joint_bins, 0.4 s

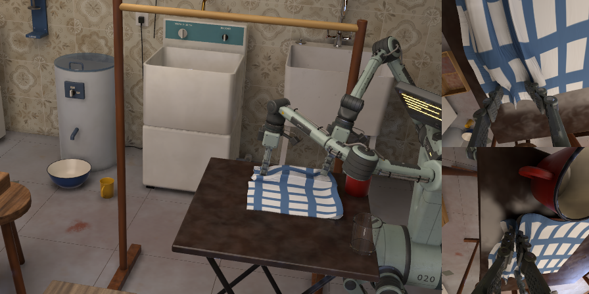R joints 144 5 -119 101 -48 52 -103, 470 119 820, 24 20 -95, 0 98 20, 4. L joints 104 27 -89 68 96 -97 42, 675 144 799, 11 -1 -99, 0 100 -1, 57. Torso joints 133. Camera 584 1843 1664, 13 -90 -42, -98 -17 6

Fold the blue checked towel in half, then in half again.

128 128 128 128 128 128 128 12 128 128 128 128 127 128 127 103 128
